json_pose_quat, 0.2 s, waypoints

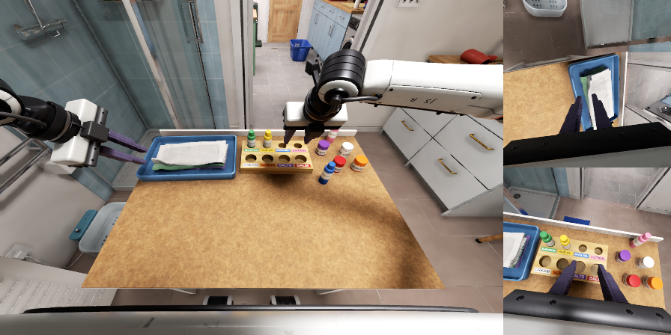R 547 -140 133, 47 0 -88, 1 -100 0, 52. L 479 314 132, 43 -21 -88, 90 2 43, 24. Base. Head 0 50. Camera 147 0 473, 64 0 -76, 0 -100 0
{"right": {"position": [0.547, -0.140, 0.133], "rotation": [0.000, -0.970, -0.003, -0.245], "gripper": 0.052}, "left": {"position": [0.479, 0.314, 0.132], "rotation": [0.233, 0.695, 0.676, 0.081], "gripper": 0.024}, "base": [0.000, 0.000, 0.000], "head": [-0.002, 0.871]}

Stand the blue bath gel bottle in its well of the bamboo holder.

{"right": {"position": [0.527, -0.168, 0.132], "rotation": [-0.001, -0.970, -0.003, -0.241]}}
